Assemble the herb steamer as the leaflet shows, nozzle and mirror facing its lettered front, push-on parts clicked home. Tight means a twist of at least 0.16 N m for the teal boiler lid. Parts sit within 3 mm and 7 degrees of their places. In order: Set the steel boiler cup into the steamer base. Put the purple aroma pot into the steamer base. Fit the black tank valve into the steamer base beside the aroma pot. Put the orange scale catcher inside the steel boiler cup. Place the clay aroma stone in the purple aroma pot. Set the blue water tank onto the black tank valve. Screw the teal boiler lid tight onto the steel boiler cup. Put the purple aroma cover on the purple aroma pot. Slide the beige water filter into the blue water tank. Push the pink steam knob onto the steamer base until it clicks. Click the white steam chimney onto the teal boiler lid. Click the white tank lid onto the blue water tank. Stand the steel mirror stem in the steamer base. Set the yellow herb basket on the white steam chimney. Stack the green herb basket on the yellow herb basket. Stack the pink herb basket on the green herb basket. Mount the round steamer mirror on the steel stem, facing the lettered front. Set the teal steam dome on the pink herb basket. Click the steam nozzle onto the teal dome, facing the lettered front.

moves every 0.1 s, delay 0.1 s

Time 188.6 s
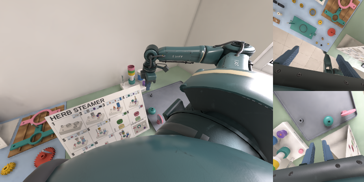C546 R518603350500600501510501401022e589541330 L363540239500600500572500569110e396495172 E457546

R517514479499532500500
R517515479500533500500
R516516479500533500500
R515517478499533500500
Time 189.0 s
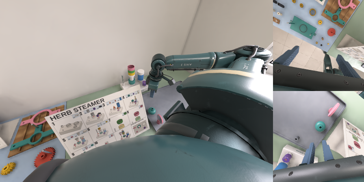C546 R525609341500600500462500408022e596542323 L363540239500600500572500569110e396495172 E457546

R515519477499533500500e513503483 Le499500500
R514520476500532500500
R512521475500530501500
R512522474500528500500
